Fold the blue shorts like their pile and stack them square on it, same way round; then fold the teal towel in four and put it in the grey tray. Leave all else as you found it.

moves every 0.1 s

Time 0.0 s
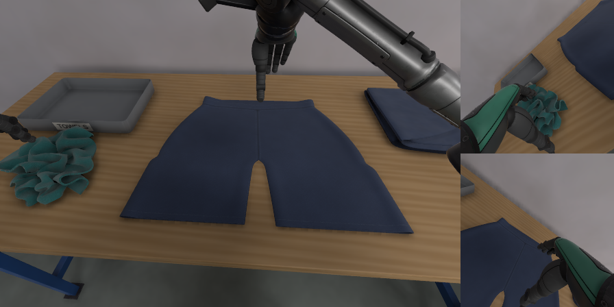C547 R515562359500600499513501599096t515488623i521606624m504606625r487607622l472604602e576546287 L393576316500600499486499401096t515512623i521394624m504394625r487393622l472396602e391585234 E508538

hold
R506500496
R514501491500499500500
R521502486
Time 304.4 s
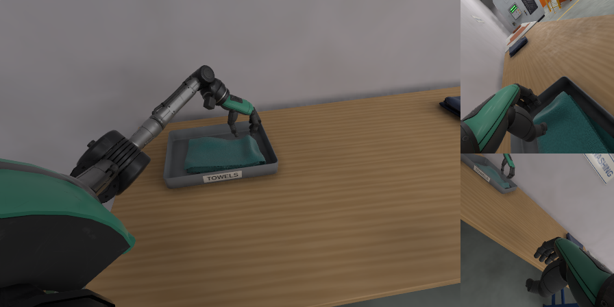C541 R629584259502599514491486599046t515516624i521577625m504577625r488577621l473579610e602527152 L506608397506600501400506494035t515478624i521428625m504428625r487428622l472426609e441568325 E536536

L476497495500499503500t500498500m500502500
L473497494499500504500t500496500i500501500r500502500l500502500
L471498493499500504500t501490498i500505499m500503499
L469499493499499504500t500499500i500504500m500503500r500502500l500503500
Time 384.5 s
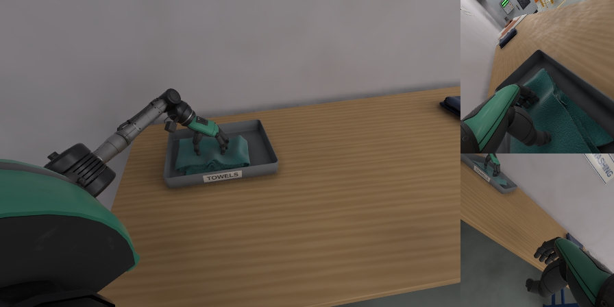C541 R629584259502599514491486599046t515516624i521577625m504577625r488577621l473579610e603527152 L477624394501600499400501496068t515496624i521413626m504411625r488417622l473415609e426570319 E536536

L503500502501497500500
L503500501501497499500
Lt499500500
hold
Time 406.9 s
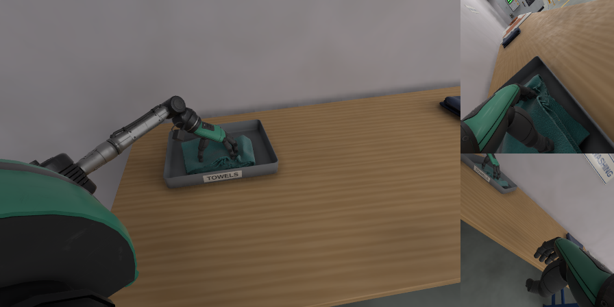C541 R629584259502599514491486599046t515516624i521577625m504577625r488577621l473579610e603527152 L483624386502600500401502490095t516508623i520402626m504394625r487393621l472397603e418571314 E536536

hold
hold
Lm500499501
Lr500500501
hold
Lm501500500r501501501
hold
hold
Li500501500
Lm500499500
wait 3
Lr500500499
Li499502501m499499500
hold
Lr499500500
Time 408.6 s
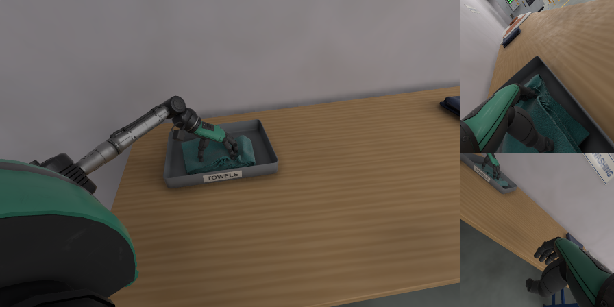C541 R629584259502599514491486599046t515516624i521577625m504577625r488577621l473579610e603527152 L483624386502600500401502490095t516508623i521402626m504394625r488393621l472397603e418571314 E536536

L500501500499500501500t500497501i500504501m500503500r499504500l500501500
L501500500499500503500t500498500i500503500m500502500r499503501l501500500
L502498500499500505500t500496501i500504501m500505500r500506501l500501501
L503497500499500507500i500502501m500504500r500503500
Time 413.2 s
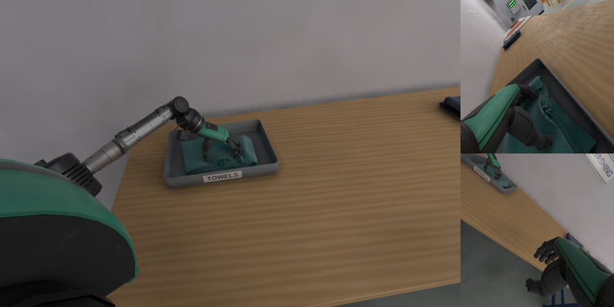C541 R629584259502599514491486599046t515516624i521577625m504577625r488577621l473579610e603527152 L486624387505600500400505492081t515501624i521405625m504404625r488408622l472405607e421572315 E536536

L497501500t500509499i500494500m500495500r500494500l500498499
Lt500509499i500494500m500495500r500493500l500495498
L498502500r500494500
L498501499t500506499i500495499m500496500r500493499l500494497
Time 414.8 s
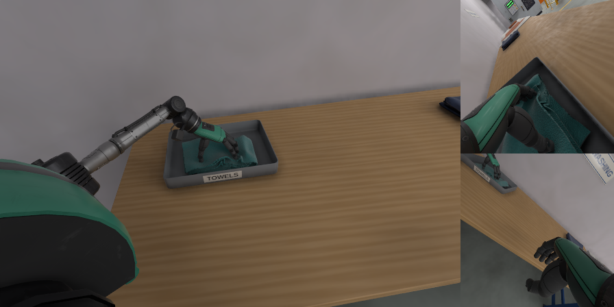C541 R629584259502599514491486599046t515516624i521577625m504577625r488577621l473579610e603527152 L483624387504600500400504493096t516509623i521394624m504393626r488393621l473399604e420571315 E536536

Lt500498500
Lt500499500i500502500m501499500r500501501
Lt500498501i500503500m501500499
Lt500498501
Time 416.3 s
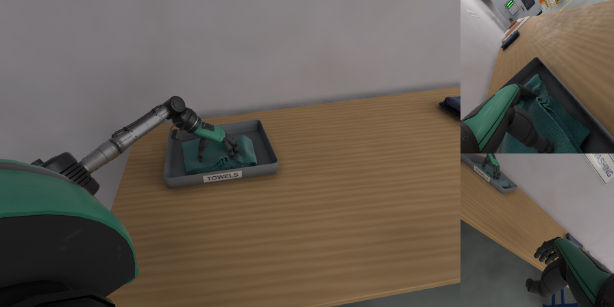C541 R629584259502599514491486599046t515516624i521577625m504577625r488577621l473579610e603527152 L483624387504600500400504493095t516509623i521403626m504394625r488393621l473399604e420571315 E536536

Li500501500
Lm500499500
hold
Lr500500499
Li500502501
Li500503501
hold
Li501503500
Lr500500501
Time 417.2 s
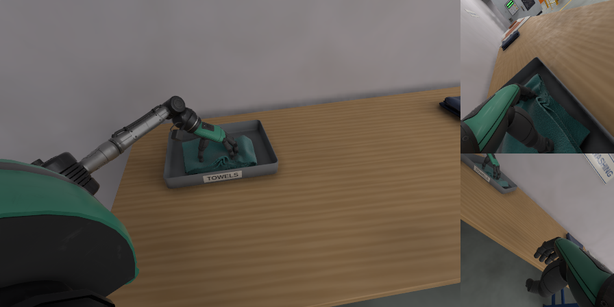C541 R629584259502599514491486599046t515516624i521577625m504577625r488577621l473579610e603527152 L483624387504600500400504493095t516508623i521403626m504394625r488393621l473398604e420571315 E536536

Li501502500
Lm500499500
Li500502501
hold
Li500503501
Lm500499499
Lr500500499
Li500502500
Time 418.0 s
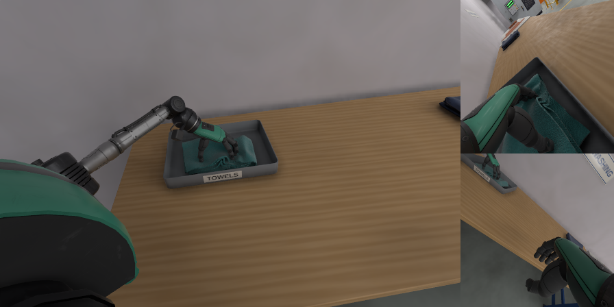C541 R629584259502599514491486599046t515516624i521577625m504577625r488577621l473579610e603527152 L483624387504600500400504493095t516508623i521404627m504393625r488393621l473398604e420571315 E536536

Li500501500
Lm500499500
Li499501500r500500501
hold
Lm500499501
hold
Lm500500501
hold
Li500502501r500500499
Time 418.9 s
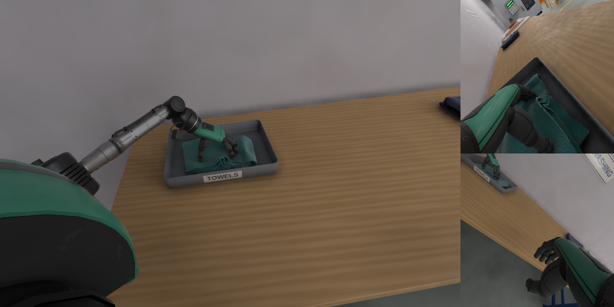C541 R629584259502599514491486599046t515516624i521577625m504577625r488577621l473579610e603527152 L483624387504600500400504493095t515508623i520403626m504393626r488393622l472398603e420571315 E536536

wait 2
Lm500500499
Li500501500
Li500500499r500500501
Li500499499
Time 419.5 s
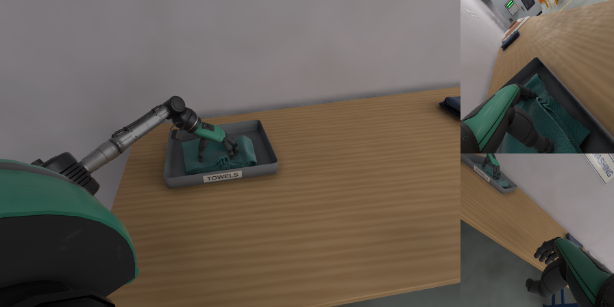C541 R629584259502599514491486599046t515516624i521577625m504577625r488577621l473579610e603527152 L483624387504600500400504493095t515508623i521404626m504393625r488393621l472397603e420571315 E536536

Lt500499500
hold
Lm500501500
Li500501500
Li500502501
Li500503501r500500499
hold
Li500503501
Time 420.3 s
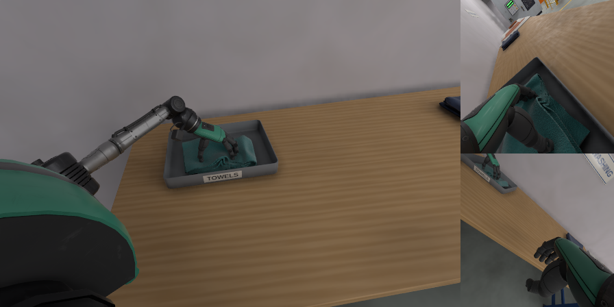C541 R629584259502599514491486599046t515516624i521577625m504577625r488577621l473579610e603527152 L483624387504600500400504493095t516508623i521404626m504394625r487393621l472397603e420571315 E536536

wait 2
Lr500500501
Li500501500
hold
Lt501499500i500500499
Li500499499
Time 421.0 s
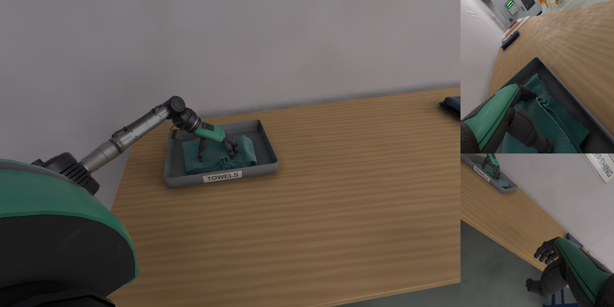C541 R629584259502599514491486599046t515516624i521577625m504577625r488577621l473579610e603527152 L483624387504600500400504493094t516508623i521403626m504394625r487393622l472397603e420571315 E536536

Lt500495502i500504501m500505500r500505499l500502501
L499498500t500498501i500501501m500501501r500502499l500499500
L499495499501500498500t500495502i500506502m500505500r500506499l500502501
L499492499501500497500t500499500i500502500m500499500r500499500l499498499
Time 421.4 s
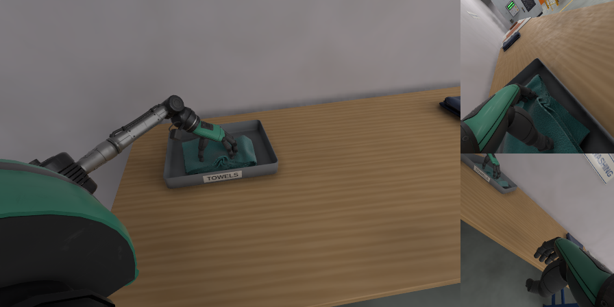C541 R629584259502599514491486599046t515516624i521577625m504577625r488577621l473579610e603527152 L483623387505600500400505493091t516506624i521404627m504396625r488397621l472398604e419571314 E536536

L499489499500500497500t500497501i500504501m500502500r500501500l500501500
L499488498500499497500t500501500i500494499m500499500r500498501l500499500
L500489498500499497500t499501501i500493499m500502500r500502500l500501501
L499492498500499497500t499504500i500492498m500501500r500500501
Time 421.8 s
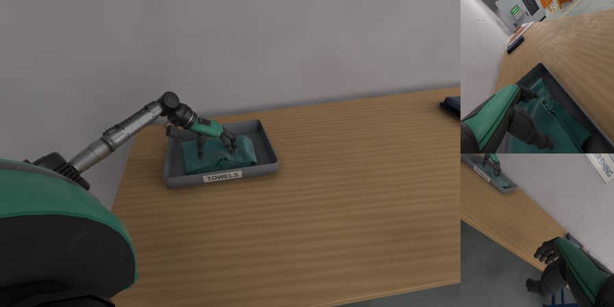C541 R629584259502599514491486599046t515516624i521577625m504577625r488577621l473579610e603527152 L483619386509600501401509492091t516506624i521402627m504397625r487397622l472398603e416570313 E536536

L499494498500500497500t499500500i500497499m500502500r500501500l500499499
L499496499500500498500t500498500i500497499m500501500r500502500l500502501
L499499499t500488502i500502500m500503500r500505500l500502501
L498499498500499499500t500498500i500499499m500504500r500502500l500502501
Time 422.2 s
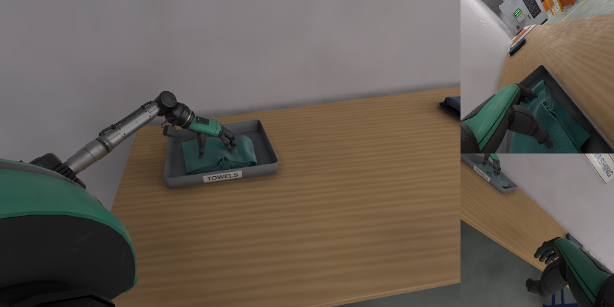C541 R629584259502599514491486599046t515516624i521577625m504577625r488577621l473579610e603527152 L482617385513599501401513492085t515502625i521403627m504400625r488401622l472402606e415570312 E536536

Lt500499499i500501499m500505500r500504500l500502501
L498500498500499499500i500502498m500505500r500504500l500502501
Lt500500499i501503498m500505500r500504500l500502501
L498500499t500496500i501504498m500505500r500505500l500503501
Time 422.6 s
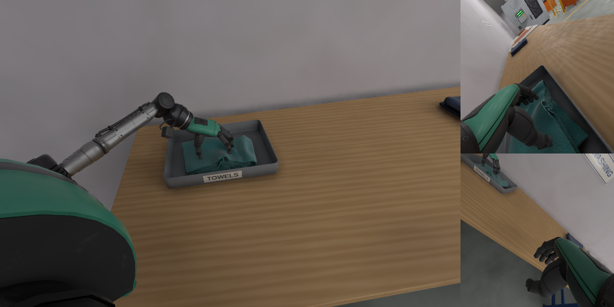C541 R629584259502599514491486599046t515516624i521577625m504577625r488577621l473579610e603527152 L482617385514599501401514491081t515503624i521407626m504406625r488405622l472405607e413569311 E536536

L498500498500500499500t500490501i500497500r500504500l500503501
L498500498500499499500t501475500i499506502m500507500r500505500l500503501
L498500499500499499500t500498500i500504500m500503500r500503500l500504501
L498500499t500500499i500507499m500504500r500505500l500504501
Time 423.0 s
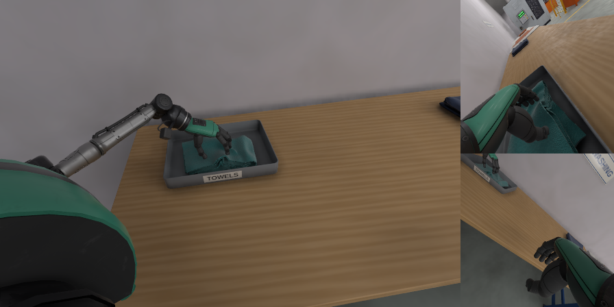C541 R629584259502599514491486599046t515516624i521577625m504577625r488577621l473579610e603527152 L481617384515599501402515490061t515488625i521412626m504412625r488410622l473410609e412569310 E536536

L498500498500499499500t500500499i500494499m500501500r500503500l500502501
L498499498t501481498i500500501m500505500
L498499498t500499500i500503500m500503500r500503500l500505500
L498500499500500499500t500501500i500508499m500505500r500505500l500505500
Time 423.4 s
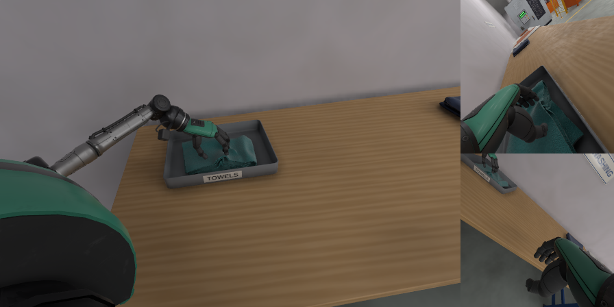C541 R629584259502599514491486599046t515516624i521577625m504577625r488577621l473579610e603527152 L480617383516599501402516489053t515482624i521413626m504416625r488414622l473414610e411569309 E536536

L498500499t499505501i500506499m500505500
L498500498500499499500t500499500i500508499m500505500r500505500l500504500
L498500498t500497500i500505500m500505500r500505500l500505500
L498500499t500497500i500505500m500505500r500505500l500505500
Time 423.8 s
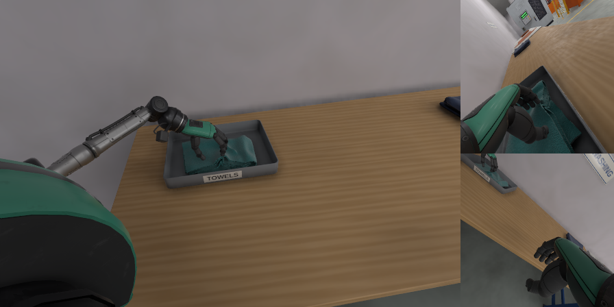C541 R629584259502599514491486599046t515516624i521577625m504577625r488577621l473579610e603527152 L479617383517598502402517488047t515484624i521421625m504422625r488421622l472420609e410569308 E536536

L498500499500499499500t500496500i500505500m500505500r500505500l500505500
Li500505500m500505500r500505500l500505500
L499499498t500496500i500505500m500505500r500505500l500505500
L499500498t500496500i500505500m500504500r500505500l500504500
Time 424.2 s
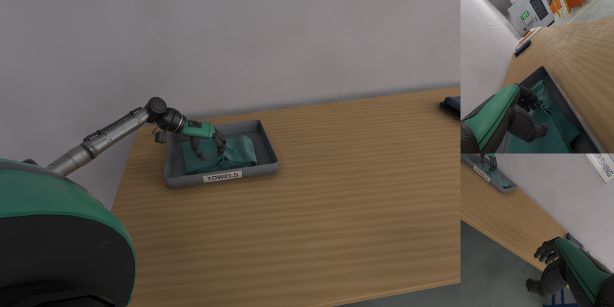C541 R629584259502599514491486599046t515516624i521577625m504577625r488577621l473579610e603527152 L479617382518598502403518487037t515480624i521427625m504428625r488427622l472425609e409568308 E536536

L499503498500499500500t500496500i500505500m500504500r500505500l500504500
L499505499t500496500i500505500m500503500r500504500l500504500
L499506499500499501500t500495499i500503500m500501500r500505500l500505500
L499507499t501482496i500509498m500505499r500506500l500506500
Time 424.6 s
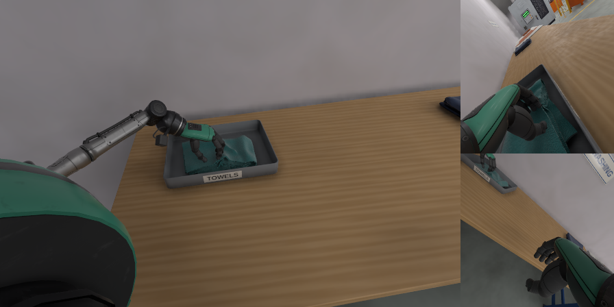C541 R629584259502599514491486599046t515516624i521577625m504577625r488577621l473579610e603527152 L478619382518598502403518486029t515476624i521432625m504431625r488431622l472430609e408569307 E536536

L500507499t500497500i500502500m500503500r500502500l500502500
L500507499500500501500t500494499i500504499m500503499r500504500l500504500
L500506500t499506502i500498501m500500501r500499500l500499500
L500505500
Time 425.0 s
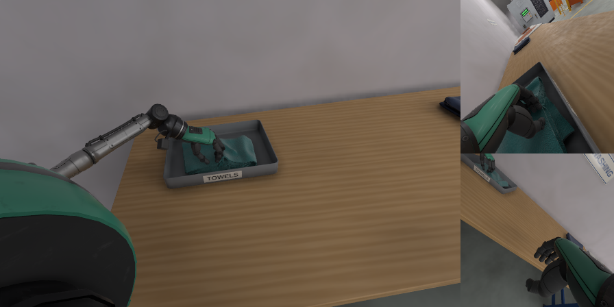C541 R629584259502599514491486599046t515516624i521577625m504577625r488577621l473579610e603527152 L478622381516599502402517485019t515469624i521436625m504434625r488435622l472434609e409570307 E536536

L500505500
L500504500
L500504500500500499500
hold
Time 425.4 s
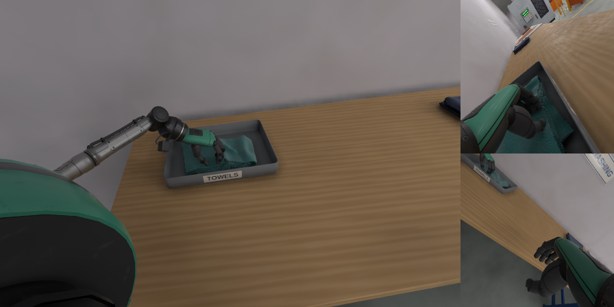C541 R629584259502599514491486599046t515516624i521577625m504577625r488577621l473579610e603527152 L478624382517599502403517485021t515471624i521435625m504434626r488434622l472432609e409571307 E536536

Lt500502500
Lm499500499
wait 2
L499501500
Lt500504500i501498500m500499500r500498500l500498500
L500501500500500501500t500504501i501497500m500498501
Lt500506501i501496500m500497501r500498500l500497500
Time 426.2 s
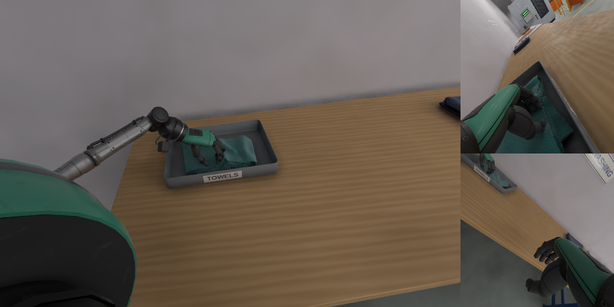C541 R629584259502599514491486599046t515516624i521577625m504577625r488577621l473579610e603527152 L478624381517599502403517485023t515472624i521434625m503434625r488433622l472431609e409571307 E536536

L501500500500500501500t500507501i500495500m501496501r500498500l500497500
L501500500500499501500t500508501
L502501501500499502500t500511501i500494501m501493501r500496500l501497500
Lr500498500l501499500
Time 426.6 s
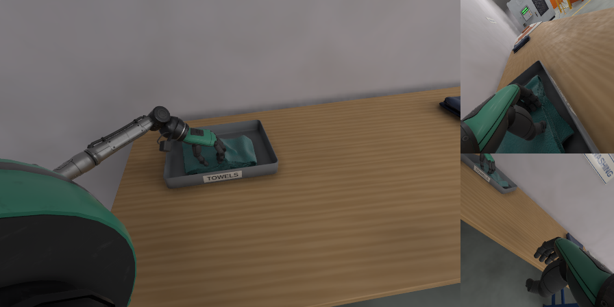C541 R629584259502599514491486599046t515516624i521577625m504577625r488577621l473579610e603527152 L479624382515599502402515485030t515475624i521430625m504432625r488430622l472428609e409570307 E536536

L502501501500500501500t500513500i500492500m500490500r500495500l500495500
L502501501t500509500i499496500m500493500r500499500l500499500
L502501500499500501500t500514499i499491499m499489500r500494500l500494500
L502501500t500511500i499493500r500496500l500497500
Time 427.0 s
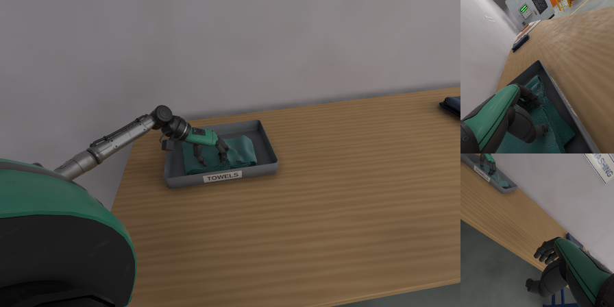C541 R629584259502599514491486599046t515516624i521577625m504577625r488577621l473579610e603527152 L479624382514599502402514484042t515482624i521425625m504425625r488427622l472424609e410570308 E536536

L502501501500500501500t500515500i500489500m499488501r500493500l500493500
L503501501500500501500i500492500m500490501r500495500
Lt500514499i500491499m500489500r500494500l500495500
L501502501500499501500t500512499i500495500m500491500r500495500l500496500
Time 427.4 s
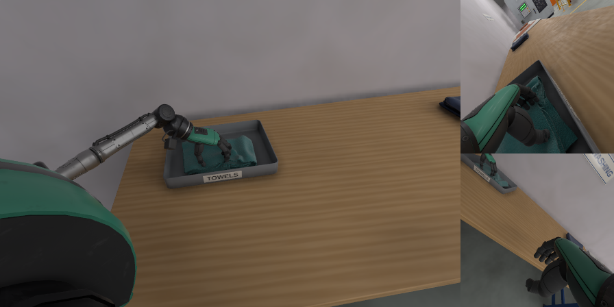C541 R629584259502599514491486599046t515516624i521577625m504577625r488577621l473579610e602527152 L480624382512599502402512484064t515492624i520414625m504413625r488419622l472417609e411570308 E536536

L501502501t500511499i501500500r500495500l500495500
L502501500t500500501i500504501m500499500r499500500l501500500
Lt500487501i500508501m500505500r500502500l500502500
L501501501t501477500i500511500m500509500
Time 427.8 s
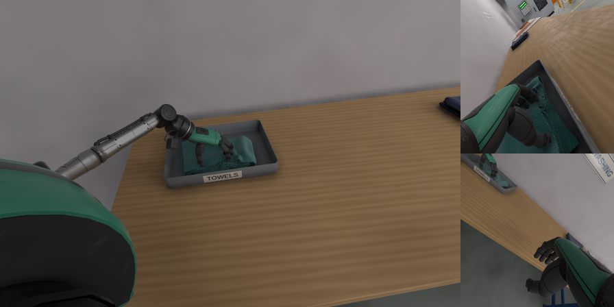C541 R629584259502599514491486599046t515516624i521577625m504577625r488577621l473579610e603527152 L481624382511599502402512483071t515497624i521414625m504408625r487416622l473415610e411570308 E536536

L501501501t501478499
L502501501499500500500t501488499m500506500r500503500l500503500
Lt500495499i500505500m500507500r500508500l500507500
L500501500500500500500t500499500m500507500r500509500l500508500
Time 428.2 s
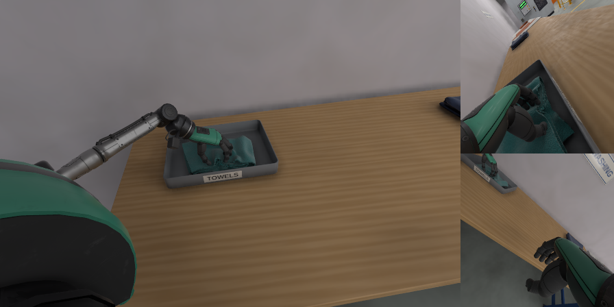C541 R629584259502599514491486599046t515516624i521577625m504577625r488577621l473579610e603527152 L482624382511599501402511483042t516478624i521424625m504417625r488421622l472419609e412571309 E536536

Lt500501500l500507500
Lm500504500r500505500l500505500
Li500502500r500504500
L500501500l500502500
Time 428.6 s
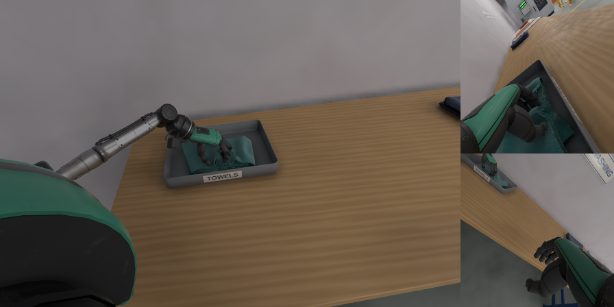C541 R629584259502599514491486599046t515516624i521577625m504577625r488577621l473579610e603527152 L482624382511599502402511483039t516478624i521426625m504422625r488428622l472427609e412571309 E536536

hold
Lt500501501m500502500l500501500
L500499500
L500496500r500502500
L499493500i500501500m500502500l500502500
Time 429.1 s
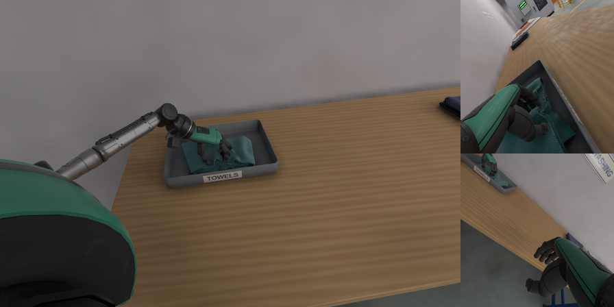C541 R629584259502599514491486599046t515516624i521577625m504577625r488577621l473579610e603527152 L482623382511599502402511483039t515479624i521427625m504424625r488430622l472428609e411570309 E536536

L499491500t500499500r500502500
L500490500i500501500m500502500
L500490500i500501500r500501500l501501500
L500490500t500501500i500498500r500495500l501494500e497492503
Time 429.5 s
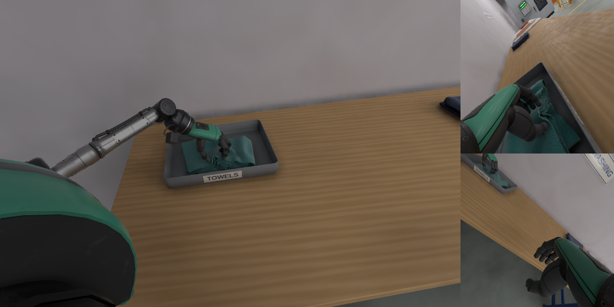C541 R629584259502599514491486599046t515516624i521577625m504577625r488577621l473579610e603527152 L482620382511599501402511483037t515479625i521428625m504426625r488432622l472430609e411569309 E536536

L500490500t499507500i500493500m500495500r500488500l501489500e497492502
L499490500500500501500t499512500i500487500m500489500r500484500l500484500
L498491499t500515500i500485500m500486500r500484500l500485499
L495491497500500502500i500490500
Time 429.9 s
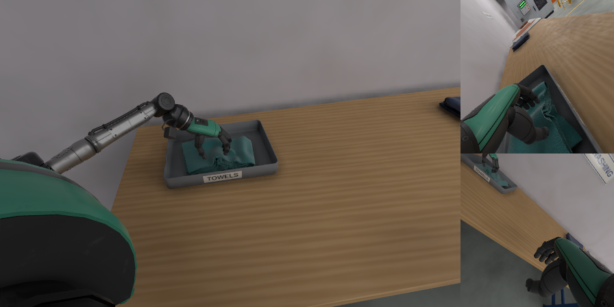C541 R629584259502599514491486599046t515516624i521577625m504577625r488577621l473579610e603527152 L481616382510599502402510484058t515489625i521416626m504417626r488416622l472414610e409566310 E536536

L493491496
L491491495499500502500l500499500
L490491495499501502500
L488491494499501502500
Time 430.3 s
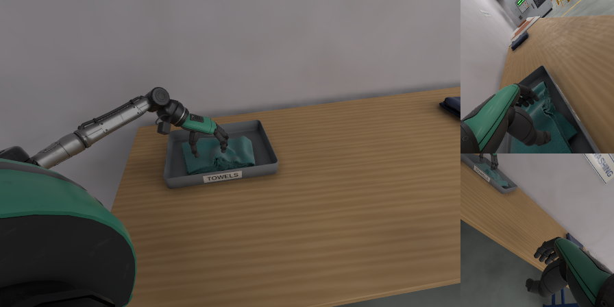C541 R629584259502599514491486599046t515516624i521577625m504577625r488577621l473579610e603527152 L478612380507600501402507484068t515495625i521412626m504412625r488411622l472409609e406562309 E536536

L487491494500500502500
L487491493500500502500
L487492493499501502500
L488493494499501502500
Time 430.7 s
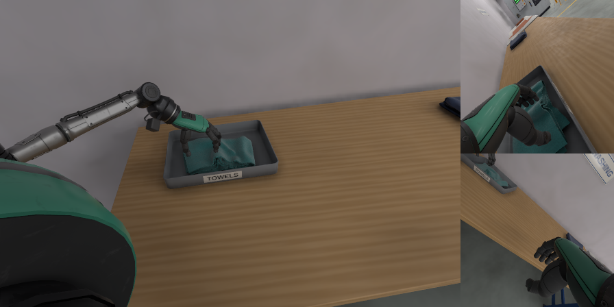C541 R629584259502599514491486599046t515516624i521577625m504577625r488577621l473579610e603527152 L472608378504600501401505484068t515495625i521412626m504412625r488411622l472409609e401555307 E536536

L490494495500500502500
L492494495500500502500
L493495496499501502500
L496497498
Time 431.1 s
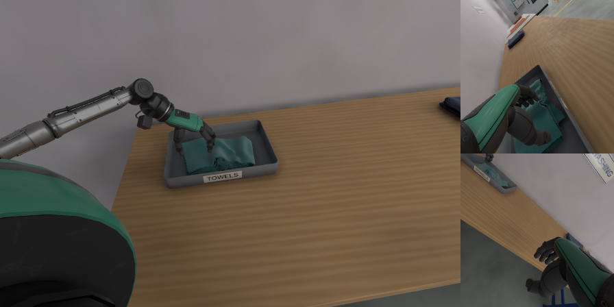C541 R629584259502599514491486599046t515516624i521577625m504577625r488577621l473579610e603527152 L468606376501600500401501485068t515495625i521412626m504412625r488411622l472409609e399552305 E536536

hold
hold
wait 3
L501499500 B500500501
L503499500 B500500503
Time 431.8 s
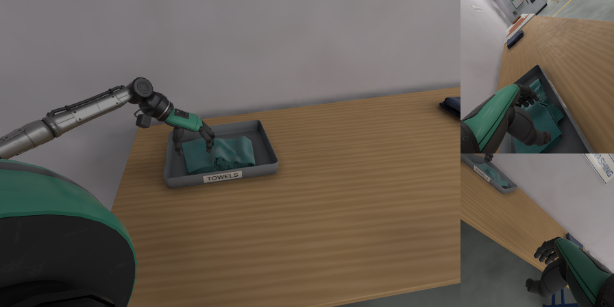C541 R629584259502599514491486599046t515516624i521577625m504577625r488577621l473579610e603527152 L468605375501600500401501485068t515495625i521412626m504412625r488411622l472409609e399551305 E536536

L505500500500501500500 B501500504
L506500501e502492505 B501500505
L506500501500501500500 B500500507
L506500501500501500500 B500500508
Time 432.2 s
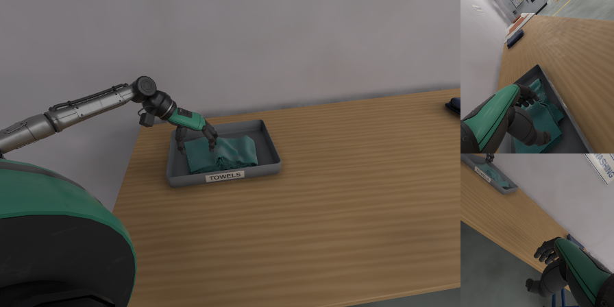C541 R629584259502599514491486599046t515516624i521577625m504577625r488577621l473579610e603527152 L469605375500600500401500486068t515495625i521412626m504412625r488411622l472409609e399549306 E536536

L508499501500502500500 B501499509
L510500501500502500500 B501499510
L512500501500502500500 B501500511
L512500501500502500500 B502500512
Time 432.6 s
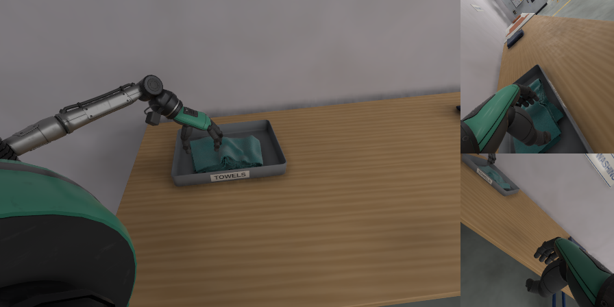C541 R629584259502599514491486599046t515516624i521577625m504577625r488577621l473579610e602527152 L474605376500600500401500490068t515495625i521412626m504412625r488411622l472409609e402553309 E536536

L513500501500503500500 B502499513
L515500501500503500500 B501499514
L516499500500503500500 B501500515
L516499500500503500500 B502500517
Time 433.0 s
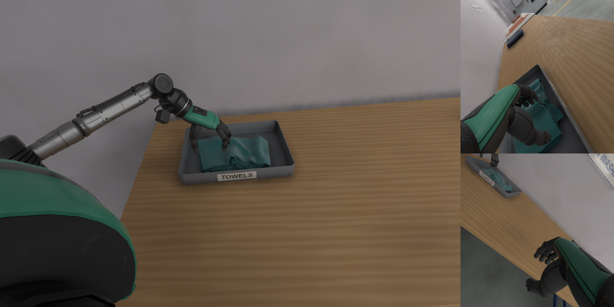C541 R629584259502599514491486599046t515516624i521577625m504577625r488577621l473579610e603526152 L480605376500600500400500493068t515495625i521412626m504412625r488411622l472409609e406559311 E536536

L517501501500503500500 B502499518
L519501500500504500500 B502499518
L520499499500504500500 B502500518
L520499499500504500500 B502500520
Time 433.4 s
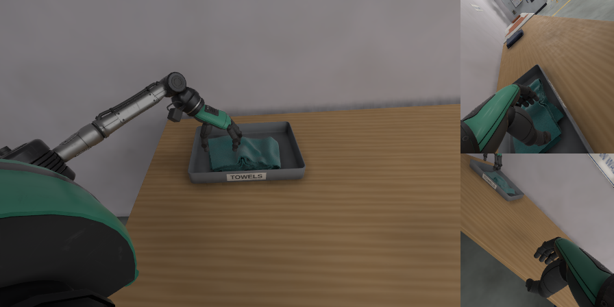C541 R629584259502599514491486599046t515516624i521577625m504577625r488577621l473579610e602527152 L488605376500600499400500500068t515495625i521412626m504412625r488411622l472409609e413564314 E536536

L520500499500504500500 B502499521
L521500499501504499500 B502499521
L522500498500504500500 B502499522
L523500498500504500500 B502499523
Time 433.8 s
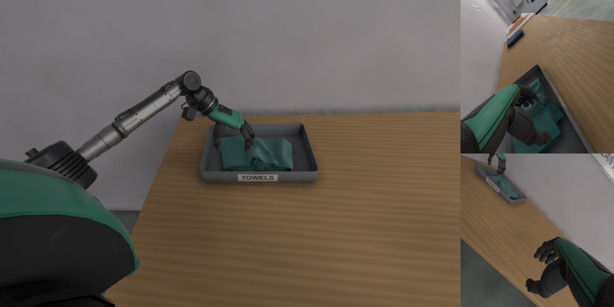C541 R629584259502599514491486599046t515516624i521577625m504577625r488577621l473579610e602527152 L498605376500600499400500506068t515495625i521412626m504412625r488411622l472409609e421567317 E536536

L524500498500505500500 B502499523
L523500497500505500500 B502500523
L524499497500505500500e517501507 B502499524
L524500496500505500500 B503499524
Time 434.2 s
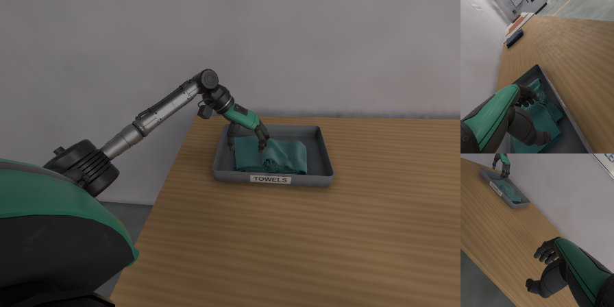C541 R629584259502599514491486599046t515516624i521577625m504577625r488577621l473579610e603527153 L506605375500600499401500512068t515495625i521412626m504412625r488411622l472409609e428569320 E536536

L525500495500505499500 B503499524
L525500495500505499500 B503499525
L524499495501505500500 B502499526
L524499494501505500500 B502500525
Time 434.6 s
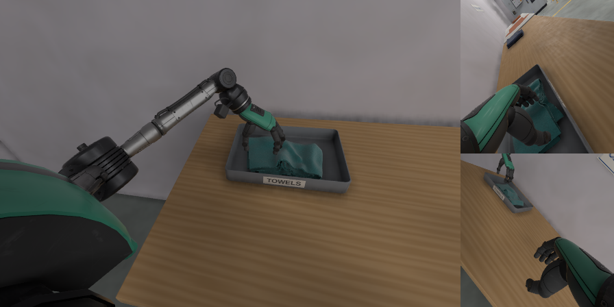C541 R629584259502599514491486599046t515516624i521577625m504577625r488577621l473579610e602526151 L518605372500600499402500521068t515495625i521412626m504412625r488411622l472409609e437570323 E536536

L524500493500505500500 B502500525
L524500493500505500500 B503499525
L525500493500505500500 B503499525
L525500492500504500500 B503499525
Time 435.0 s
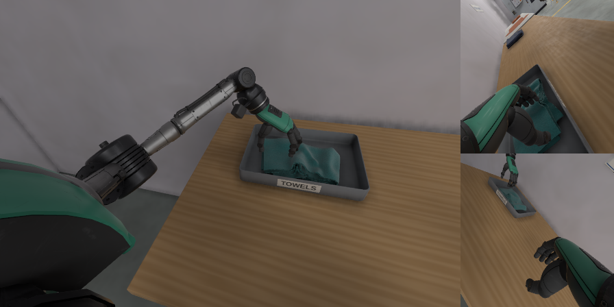C541 R629584259502599514491486599046t515516624i521577625m504577625r488577621l473579610e603526152 L529605369500600499404500528068t515495625i521412626m504412625r488411622l472409609e446570325 E536536

L524500491500504500500 B502499525
L523499491500505500500 B502499524
L522499491500505500500 B502499524
L522500491500505500500 B503499524
